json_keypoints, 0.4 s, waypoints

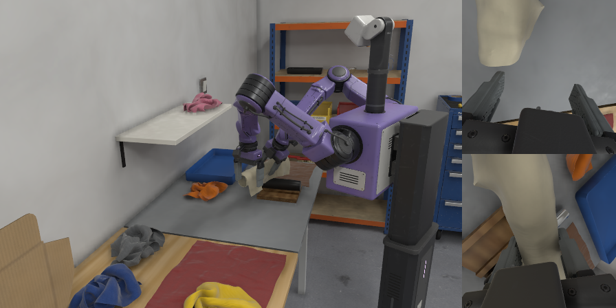R 485 23 134, 50 1 -87, 87 0 50, 52. L 430 206 151, 0 0 -100, -100 -1 0, 94. Base. Camera -474 1280 732, 64 -70 -32, -74 -67 -3
{"right": {"points": [424.9, 22.5, 238.4, 453.5, 23.3, 116.4, 515.9, 23.4, 152.4]}, "left": {"points": [430.0, 205.7, 271.1, 372.9, 205.5, 151.2, 486.8, 206.7, 151.0]}, "base": [0.0, 0.0, 0.000]}

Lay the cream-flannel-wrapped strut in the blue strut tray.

{"right": {"points": [423.1, 22.7, 240.6, 456.2, 23.4, 121.0, 510.8, 23.4, 152.8]}, "left": {"points": [429.2, 205.3, 271.9, 372.2, 205.1, 151.9, 486.0, 206.2, 151.9]}, "base": [0.0, 0.0, -0.054]}
